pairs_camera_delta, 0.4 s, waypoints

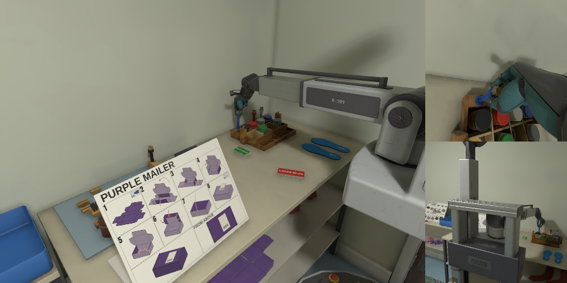R 138 -147 1467, 0 89 46, -21 -45 87, 18, tips 15 30 122, 24 64 123, 6 63 123, -8 28 64, -17 31 57. Base. Camera 675, -2 -89 -46

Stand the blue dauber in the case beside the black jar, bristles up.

position x=+1 y=+24 z=+12 rotation rx=-0.1 ry=+0.0 rz=+0.1 grip=-15 thumb thumb_x=+2 thumb_y=+16 thumb_z=-5 index index_x=-2 index_y=-9 index_z=-2 middle middle_x=+1 middle_y=-7 middle_z=-2 ring ring_x=+0 ring_y=+0 ring_z=-1 little little_x=+1 little_y=+0 little_z=+1 | base forward=+0 left=+0 turn_left=+0.0
